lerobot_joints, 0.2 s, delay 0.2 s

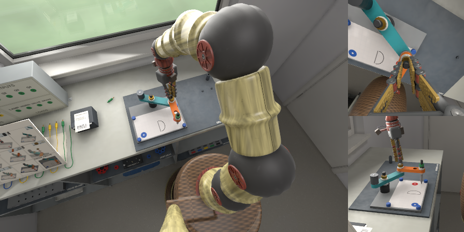R joints -19 9 30 94 -3 54 161, 513 154 168, -12 -9 -99, 64 -77 0, 16. Torso joints 255. Camera 41 188 875, 44 -5 -90, -10 -99 0
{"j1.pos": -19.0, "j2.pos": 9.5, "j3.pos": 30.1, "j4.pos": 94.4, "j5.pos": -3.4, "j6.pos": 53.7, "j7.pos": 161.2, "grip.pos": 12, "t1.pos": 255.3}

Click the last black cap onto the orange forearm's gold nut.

{"j1.pos": -18.8, "j2.pos": 7.8, "j3.pos": 31.0, "j4.pos": 96.2, "j5.pos": -3.1, "j6.pos": 51.0, "j7.pos": 160.8, "grip.pos": 7, "t1.pos": 255.3}
